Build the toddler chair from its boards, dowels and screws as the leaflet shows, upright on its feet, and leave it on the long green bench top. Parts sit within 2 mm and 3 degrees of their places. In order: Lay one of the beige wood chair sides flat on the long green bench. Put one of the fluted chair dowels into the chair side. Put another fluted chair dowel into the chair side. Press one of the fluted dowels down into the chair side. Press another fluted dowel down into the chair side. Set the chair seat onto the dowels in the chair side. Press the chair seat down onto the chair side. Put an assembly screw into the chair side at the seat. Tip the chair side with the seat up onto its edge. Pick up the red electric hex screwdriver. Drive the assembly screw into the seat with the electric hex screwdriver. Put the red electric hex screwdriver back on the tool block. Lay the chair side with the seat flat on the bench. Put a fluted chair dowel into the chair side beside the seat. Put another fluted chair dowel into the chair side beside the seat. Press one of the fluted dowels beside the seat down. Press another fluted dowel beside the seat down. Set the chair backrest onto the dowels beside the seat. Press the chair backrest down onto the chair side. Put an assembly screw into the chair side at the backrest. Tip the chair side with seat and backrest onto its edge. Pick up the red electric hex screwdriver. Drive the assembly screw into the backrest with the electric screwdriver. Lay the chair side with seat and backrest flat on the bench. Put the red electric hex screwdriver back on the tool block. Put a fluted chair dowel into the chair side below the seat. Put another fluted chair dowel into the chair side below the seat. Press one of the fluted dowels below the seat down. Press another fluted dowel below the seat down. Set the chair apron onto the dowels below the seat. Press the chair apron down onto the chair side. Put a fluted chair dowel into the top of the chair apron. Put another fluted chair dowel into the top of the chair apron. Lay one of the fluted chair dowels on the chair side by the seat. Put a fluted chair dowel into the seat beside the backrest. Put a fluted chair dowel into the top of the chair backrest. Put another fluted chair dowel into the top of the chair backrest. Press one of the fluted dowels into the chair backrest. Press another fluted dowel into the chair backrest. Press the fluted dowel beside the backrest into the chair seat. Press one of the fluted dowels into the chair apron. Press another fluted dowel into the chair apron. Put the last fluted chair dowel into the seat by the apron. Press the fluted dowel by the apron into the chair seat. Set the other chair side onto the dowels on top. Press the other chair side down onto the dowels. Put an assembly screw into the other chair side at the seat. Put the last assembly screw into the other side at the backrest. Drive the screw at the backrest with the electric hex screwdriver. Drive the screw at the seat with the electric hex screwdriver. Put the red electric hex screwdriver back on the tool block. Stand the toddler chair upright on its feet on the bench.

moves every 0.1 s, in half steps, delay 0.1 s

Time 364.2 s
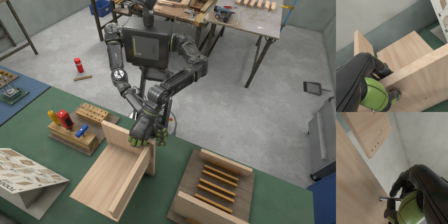C551 R492681350470444423593501463000t518536606i519554608m507544567r490542560l479540554e442681455 L475676352482598503540505591011t516468623i520442625m506441624r487441621l473442610e544636430

R499496504497500501500 Lm498515492
hold
hold
R499498502505500498500
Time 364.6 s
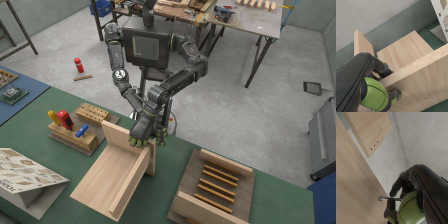C551 R492681350470443424593501463000t518536606i519554608m507544567r490542560l479540554e443681456 L475676352482598503540505591011t516468623i520442625m507441624r487441621l473442610e544636430

R499498502509502495500
R497498503510502496500 Lm498516492l501504498
R497498503510502496500
R499498504 Ll501505498
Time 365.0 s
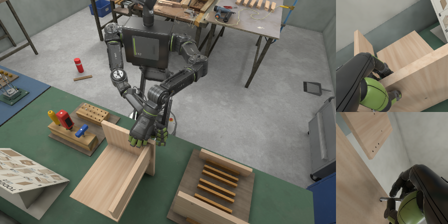C551 R492682350468448421592501462000t518536606i519554608m507544567r490542560l479540554e441681455 L475676352481598503540505591011t516468623i520442625m506441624r487441621l473441610e544636430

R500498506
R501498509
R501496509
R501496507
